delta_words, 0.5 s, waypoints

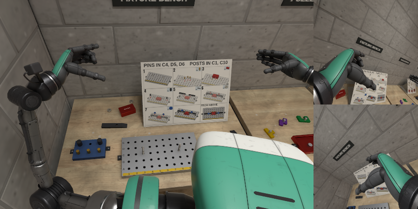R 407 382 612, -97 17 17, 17 -4 98, 96, tips 15 -12 123, 21 106 124, 4 106 125, -13 107 122, -28 104 102. L -168 345 517, 88 27 40, 29 39 -88, 81, tips 15 12 123, 18 -106 124, 4 -63 111, -12 -65 115, -26 -79 109. Base. Camera 888, 3 71 70, 100 -4 0

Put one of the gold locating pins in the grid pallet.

R right 0 L right 0 close 9t500500500i497502500m502520464r502525451l505540451 B500500500
